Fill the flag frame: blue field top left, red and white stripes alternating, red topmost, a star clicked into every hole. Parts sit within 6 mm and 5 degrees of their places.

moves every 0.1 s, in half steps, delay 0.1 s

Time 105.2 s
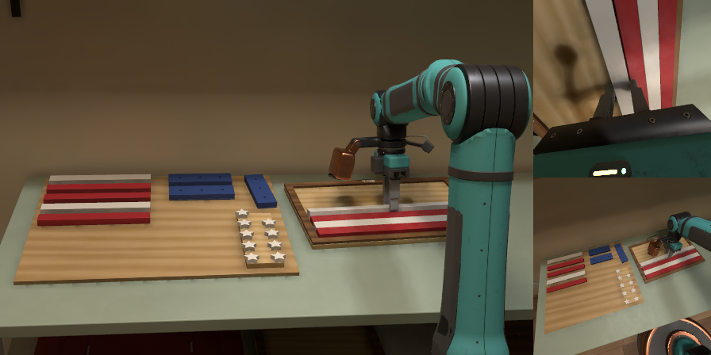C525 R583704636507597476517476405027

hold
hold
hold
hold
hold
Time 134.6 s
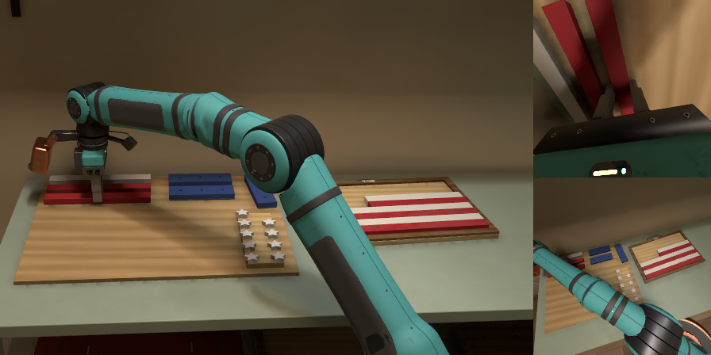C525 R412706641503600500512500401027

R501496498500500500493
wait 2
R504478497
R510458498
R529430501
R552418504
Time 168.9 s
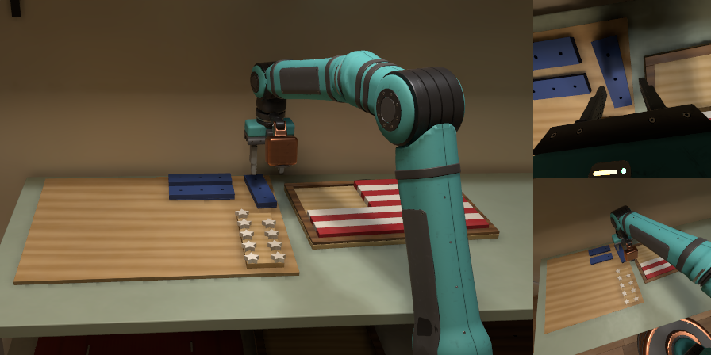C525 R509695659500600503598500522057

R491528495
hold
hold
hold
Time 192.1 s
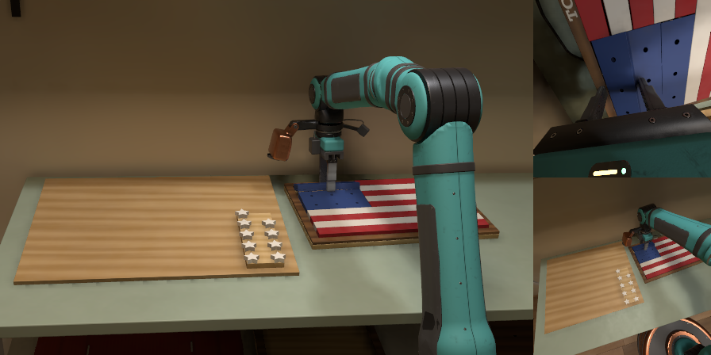C525 R548704663504599486517486403056

R501454498502500501500
R501448498504500502500
R501460498504500505500
R501476498505500507500
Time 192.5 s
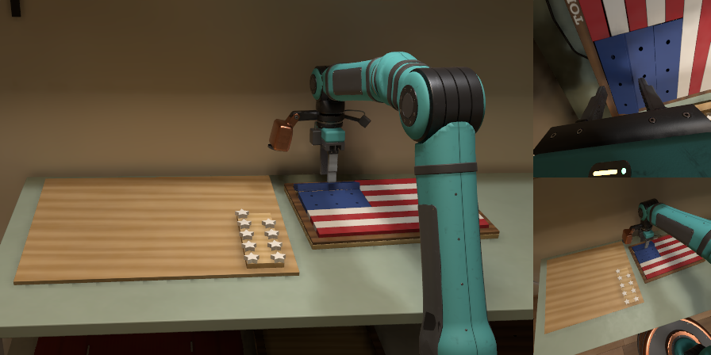C525 R548697663504599488517487402056

R501492498505500507500
R499498497506500505500
R501506498504500505500
R501514498
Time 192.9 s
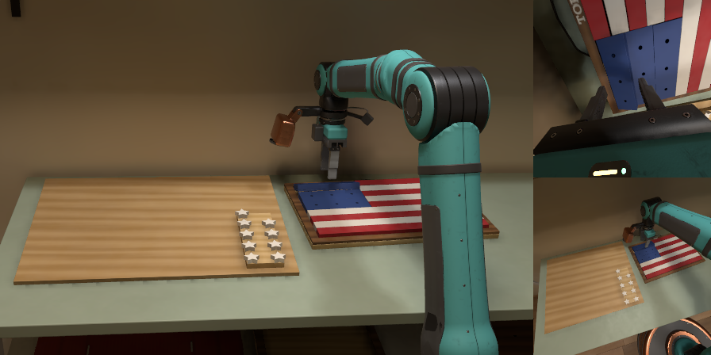C525 R547695663500600491518491402056

R501514498
hold
hold
hold
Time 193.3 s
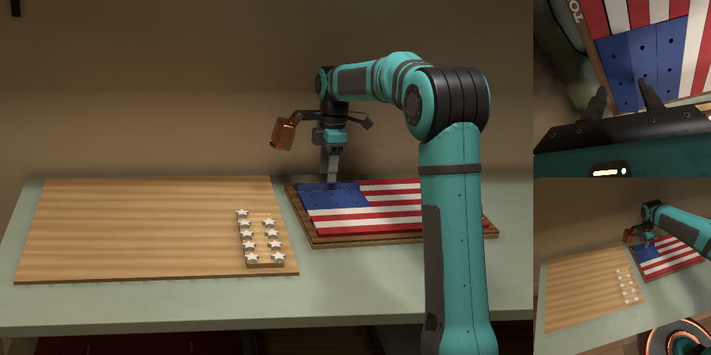C525 R547698663499600491518492402056

R501490498500500500460
R501486498503500499460
R501490498507500499460
R501500498512502499465
R502506501513502500500
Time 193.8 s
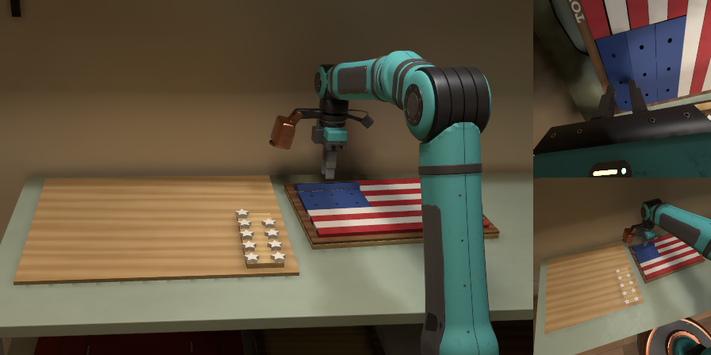C525 R547696663500600493518493402016

R502506501512502499500
R502504501
R500500500504500500500
R501498498
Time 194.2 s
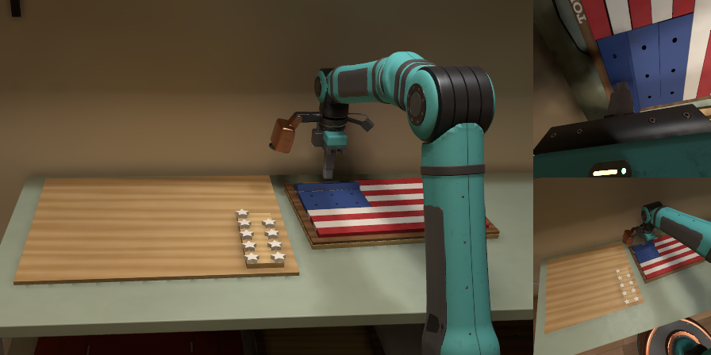C525 R547698663500600499517499401000

hold
hold
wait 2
R501506498
R501514498
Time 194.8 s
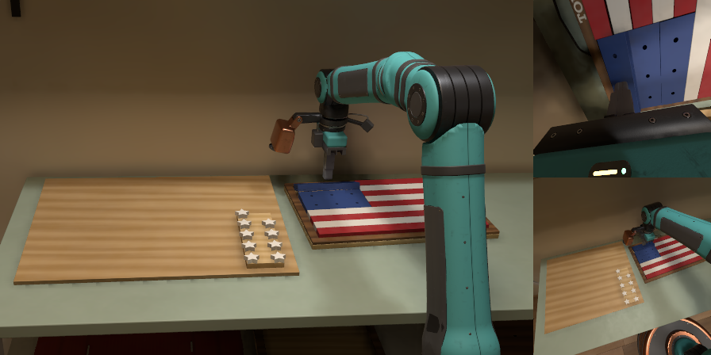C525 R547698663500600500517500401000

R501518498
R501514498
hold
R502504496
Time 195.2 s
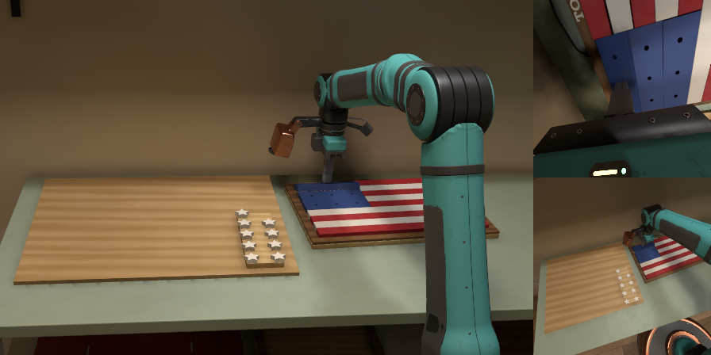C525 R547701663500600500517500401000

R503504490
R505504482
R506504474
R507504472
R504498479
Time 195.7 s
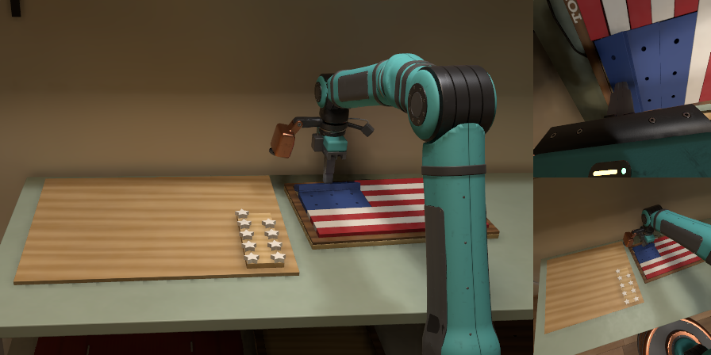C525 R548700662500600501517501401000

R503494486497500501540
R501494494492500498540
R502496496486500497540
R501494498478500495532
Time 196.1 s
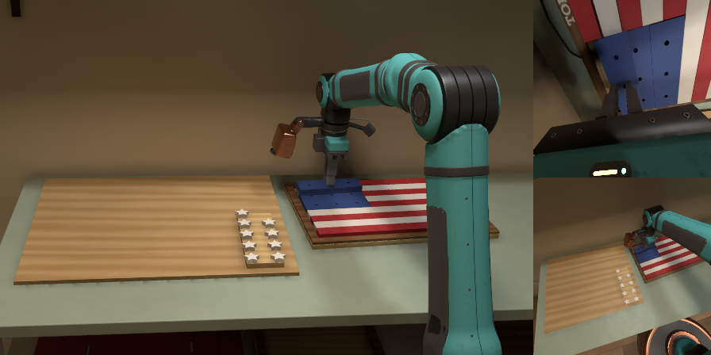C525 R548699659500600499517499401025

R502492496470500494500
R502492496464500491500
R502494496464500491500
R502494496471500492500
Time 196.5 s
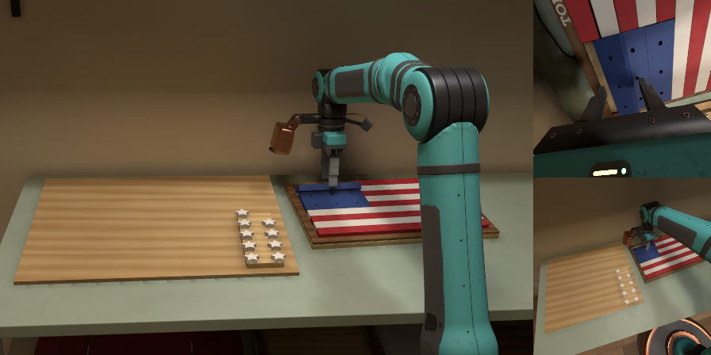C525 R548699659503599486517486402057

R502494496478500495500
hold
R501496498494500499500
hold
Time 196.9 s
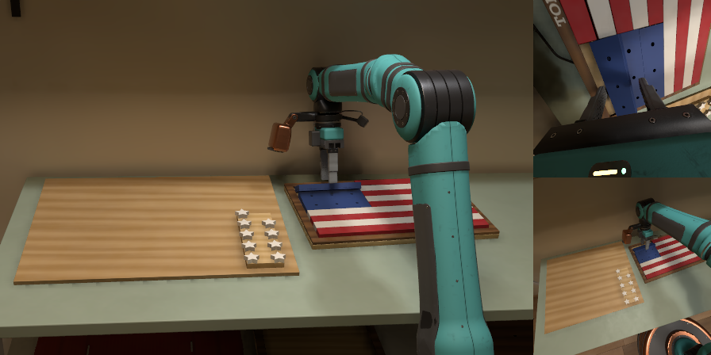C525 R548698659507595469516468407057

hold
hold
R501498498506500501500
R501498498512500504500
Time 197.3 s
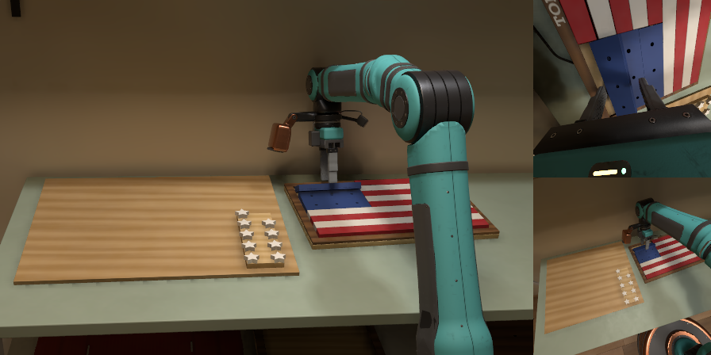C525 R548698659508594468516467407057

R502500496520500506500
R501500498526500506500
R501500498532498507500
R501500498534498508500
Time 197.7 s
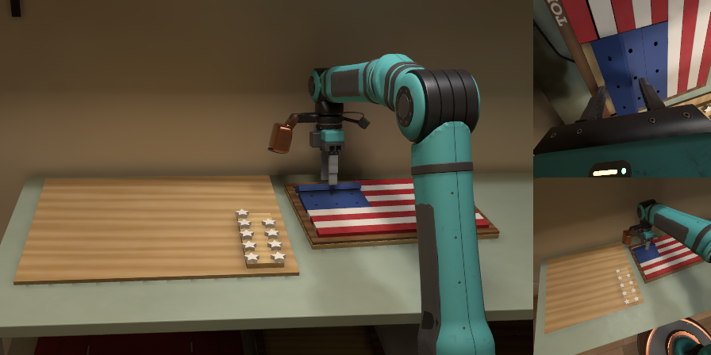C525 R548699659505597477516476404057

R500500500532500507500
R499502502528500507500
R500504504518500505500
R500508504510500503500
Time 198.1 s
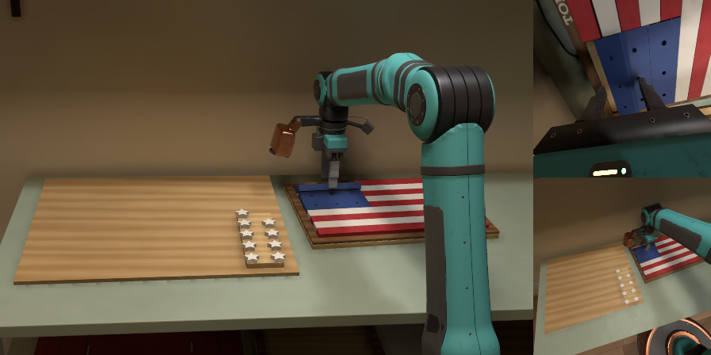C525 R548699659501600496517495402057

R501508507
R500508509
R499506511
R499504511
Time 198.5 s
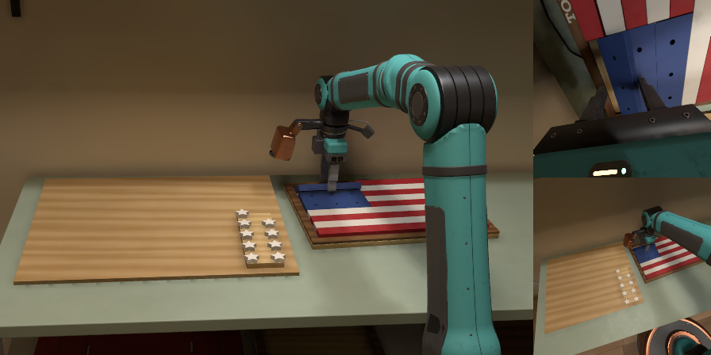C525 R548701661500600500517500402057

R498502513
R498500513
R499498511
R500498509
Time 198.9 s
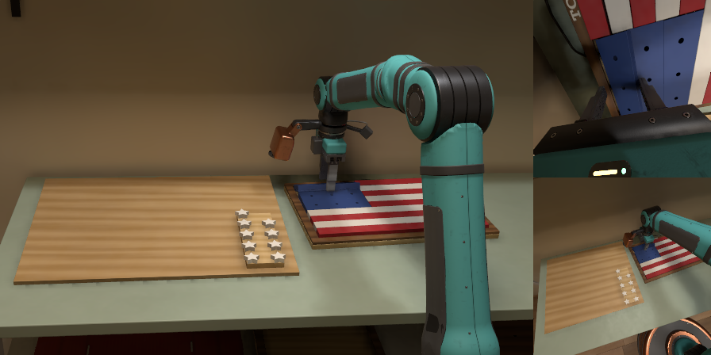C525 R547702663500600500517500402057

hold
hold
R502496496
R502494492
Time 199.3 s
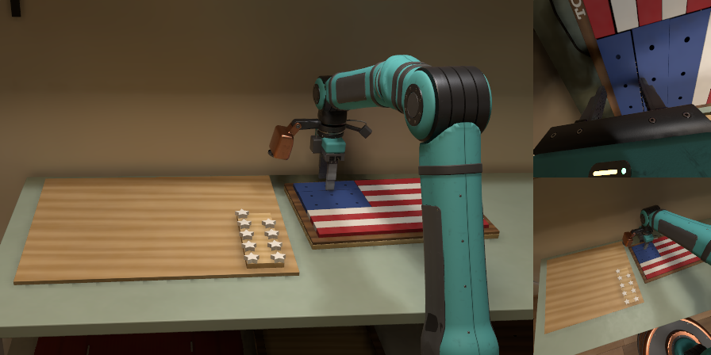C525 R547703664500600500517500402057

R502486492
R502478492
hold
R502488496
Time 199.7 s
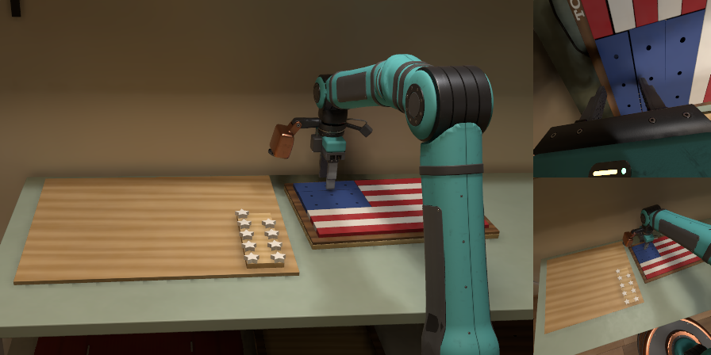C525 R547701663500600500517500402057

R501496498
hold
hold
R496482491
R489464481502500501481
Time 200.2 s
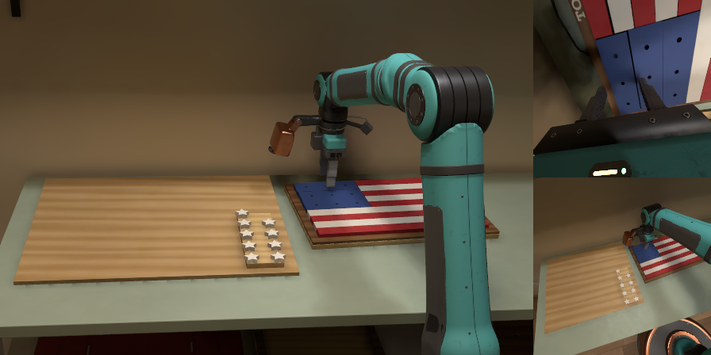C525 R547700663500600500517500402057

R474444458
R460434437500498500500
R445440418500490500500
R437454407500484500500
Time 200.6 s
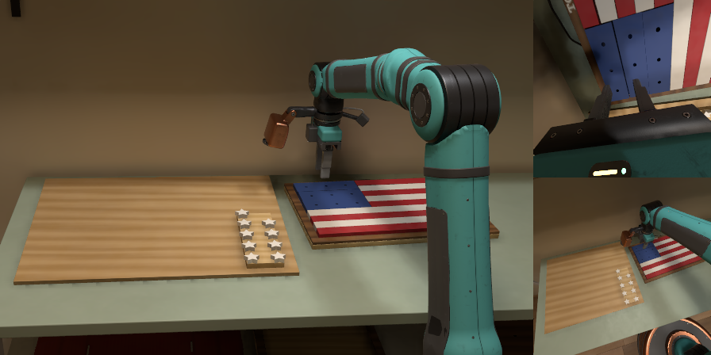C525 R542691656500600500518500402038

R433474398500480500500
R430486395500478500500
R428496394500478500500
R427502396499478502500
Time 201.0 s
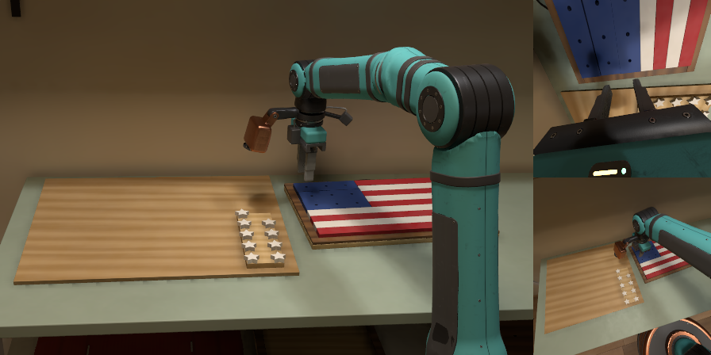C525 R530687639500600501530501405038

R429514397499480502500
R434526401499484502500
R444540416
R456546433
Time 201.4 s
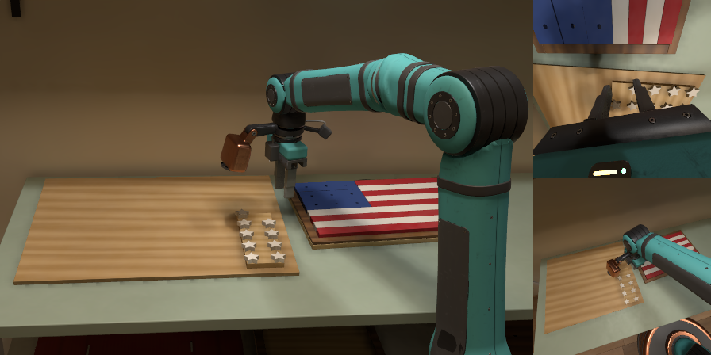C525 R517690621500600501541501409038

R473546460499498502500
R487540478
R496526491
R500510496500500500500
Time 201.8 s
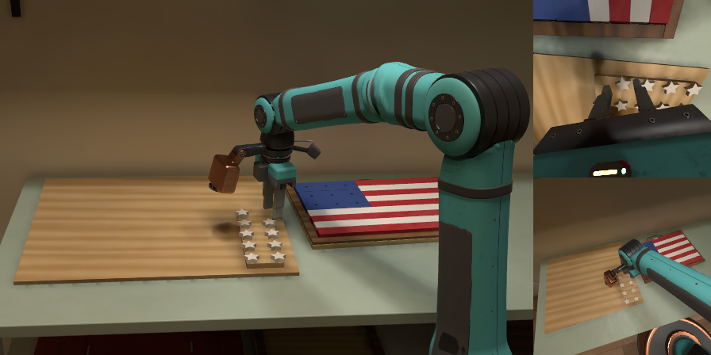C525 R513698614500600500542500409038

hold
hold
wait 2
R501508498
R501518498
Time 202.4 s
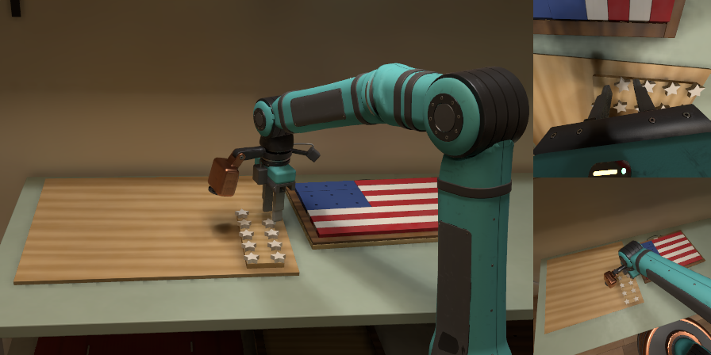C525 R512699614500600500542500409038

R501526498
R501524498
R501516498
R501506498
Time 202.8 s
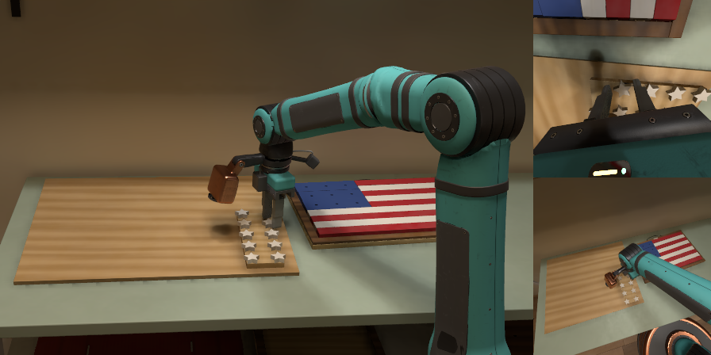C525 R512704614500600500542500409038

hold
hold
R501496498500500500491
hold
hold
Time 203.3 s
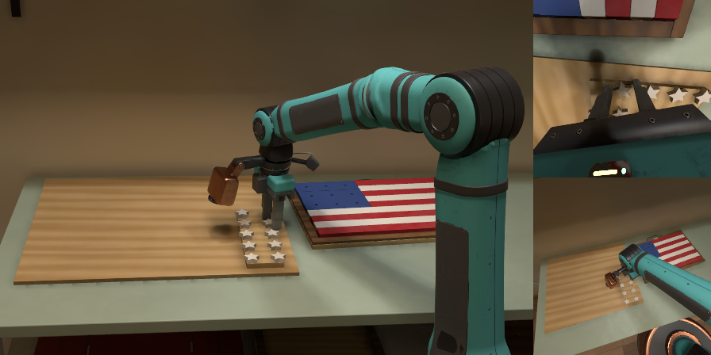C525 R512704614500600500542500409032

R501498498500500500496
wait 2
R501480498
R503464499
R504448505
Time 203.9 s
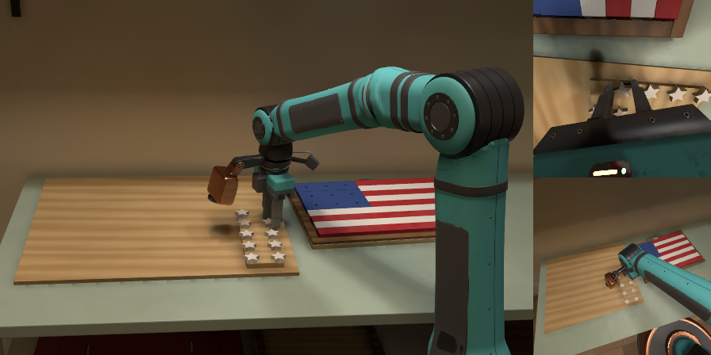C525 R512703614500600500542500409031

R511442514
R522436540
R535434567
R549446592500498500500
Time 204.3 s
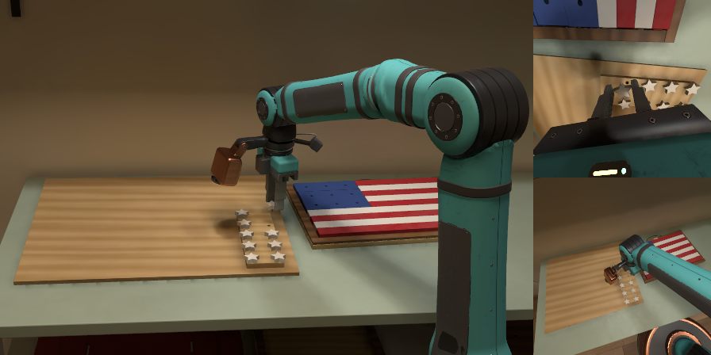C525 R514693618500600500542500409031

R556460607500496500500
R561478614500494500500
R561492619501494498500
R562508617503494499500
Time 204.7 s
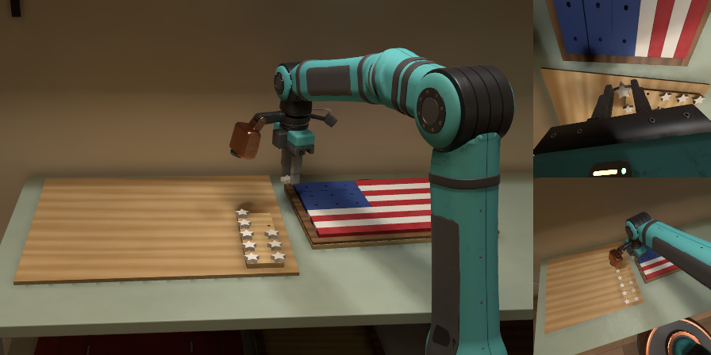C525 R524687637499600499544500410031

R559520613503494499500
R551534598
R541544579
R526546549
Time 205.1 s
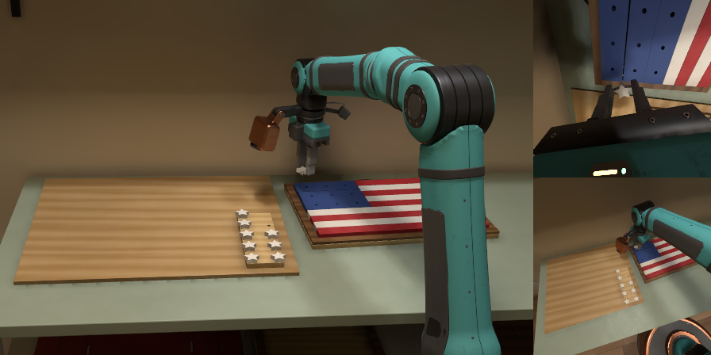C525 R534691657500600500547500412031

R512540524
R506524505
R503510499
hold
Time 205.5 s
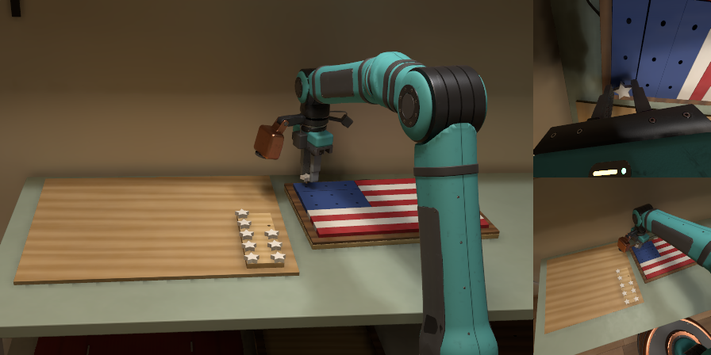C525 R536698661500600500547500412031

R501498498500500500490
hold
hold
R501496498
hold
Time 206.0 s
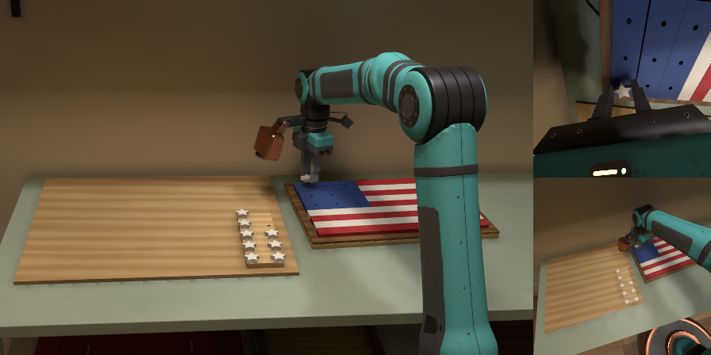C525 R536698661500600500547500412031

hold
R501500498
R501504498
R501508498
R501510498
R501512498
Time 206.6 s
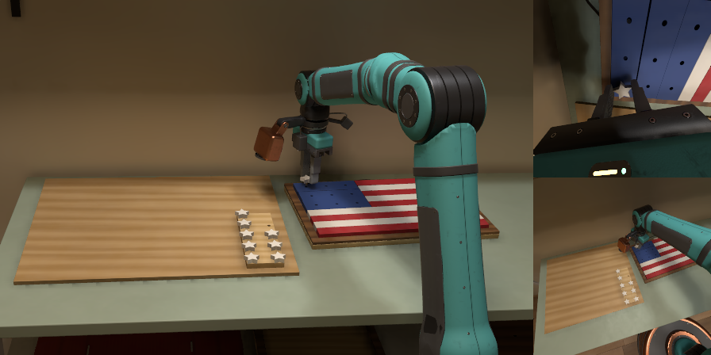C525 R536699661500600500547500412031

R501512498
R501510498
R501510498
R501510498
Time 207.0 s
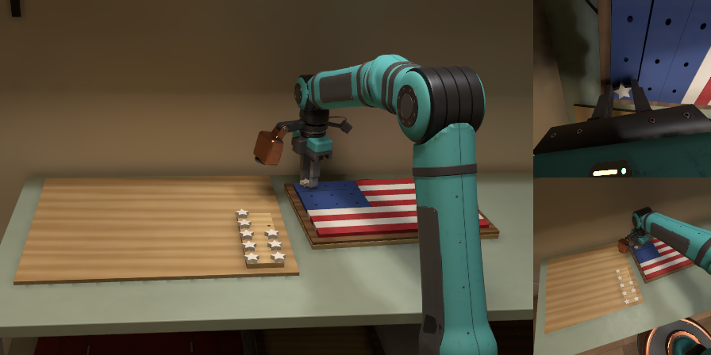C525 R536702662500600500547500412031

R501512498
R501514498
R501496498
R501496498
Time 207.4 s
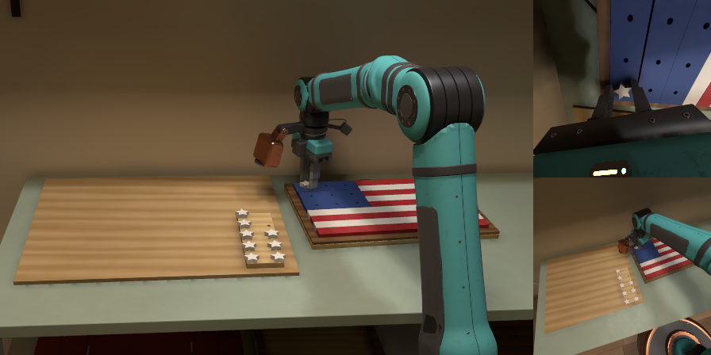C525 R536703661500600500547500412031

hold
hold
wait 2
R501496498500500500510
R501496498500500500507
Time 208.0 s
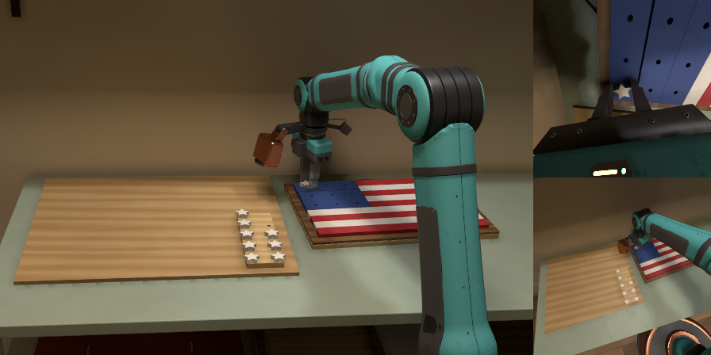C525 R536703662500600500547500412031

hold
hold
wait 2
R501480494
R497462487
